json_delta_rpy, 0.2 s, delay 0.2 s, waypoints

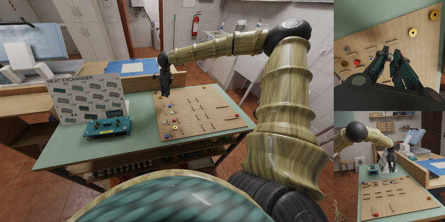R 731 -230 123, -1 -1 -100, 74 -67 0, 15. Base. Head -19 46. Camera 127 -27 597, 66 -23 -71, -33 -94 0

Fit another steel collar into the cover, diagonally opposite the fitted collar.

{"arm": {"position": {"x": -5.0, "y": 114.9, "z": 0.3}, "rotation": {"roll": 0.3, "pitch": -0.1, "yaw": -0.5}, "grip": 0.08}, "base": {"forward": 0.2, "left": 0.1, "turn_left": 0.0}, "head": {"pan": 0.7, "tilt": -0.3}}
